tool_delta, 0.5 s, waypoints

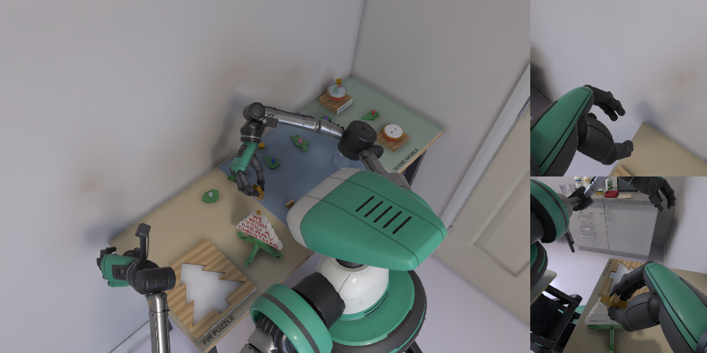R -19 982 744, 41 79 -45, -74 0 -67, 7, tips 15 36 124, 23 58 125, 5 57 125, -10 43 56, -22 41 51. L -345 952 526, -9 70 70, 99 0 13, 40, tips 15 -19 124, 24 -74 125, 7 -74 125, -10 -40 66, -21 -39 60. Base. Camera 1235, 0 78 63, 100 0 0

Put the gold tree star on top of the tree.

R512536496519500475493t502520493i498490496m500489495r500499500l501500501 L500500500500500500499t500500500i500500500m500500500r500500500l500500500 B500500500
